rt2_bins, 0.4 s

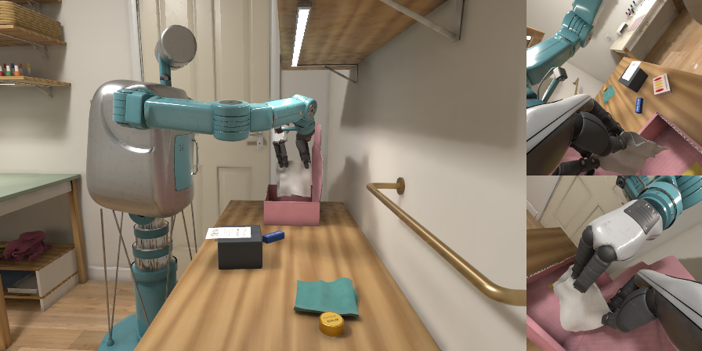R 576 -2 211, 19 3 -98, 0 100 3, 1, tips 15 33 125, 21 48 125, 4 51 126. L 495 -1 210, 19 -3 -98, 0 100 -3, 0, tips 14 -34 125, 22 -48 125, 4 -51 126. Base. Camera 507 -1103 378, -7 98 -19, 100 7 0

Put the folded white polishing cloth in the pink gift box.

0 128 125 98 128 128 129 255 128 128 128 128 128 128 128 128 128 127 125 99 128 128 130 255 128 128 128 128 128 128 128 128 128 128 128 128
